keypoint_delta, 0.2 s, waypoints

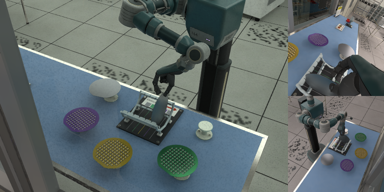R 73 796 985, -14 97 -21, -87 -2 49, 13, tips 15 32 124, 23 61 125, 6 60 125, -10 43 59, -21 39 55. Base. Camera 981, 0 64 77, 100 0 0

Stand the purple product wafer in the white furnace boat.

R457487505539492477533505482t500499500i500502500m500502500r500499503l501499501 B500499500
